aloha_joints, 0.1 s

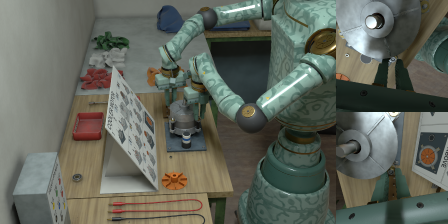R joints 87 11 -93 70 112 -98 -15, 538 -35 117, 0 1 -100, 97 26 0, 14. L joints 62 22 -66 103 108 -131 43, 440 75 117, 0 -1 -100, -97 -26 0, 14. Torso joints 329. Base. Camera 635 1354 946, -5 -84 -53, -100 7 -1
[1.090, 0.382, -1.151, 1.794, 1.877, -2.289, 0.744, 0.13, 1.513, 0.184, -1.620, 1.220, 1.958, -1.710, -0.260, 0.13, 0.329, 0.000, 0.000, 0.000]

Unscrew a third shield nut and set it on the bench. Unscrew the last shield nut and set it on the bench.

[1.103, 0.386, -1.171, 1.794, 1.872, -2.265, 0.856, 0.07, 1.502, 0.180, -1.602, 1.209, 1.952, -1.725, -0.379, 0.07, 0.329, 0.000, 0.000, 0.000]
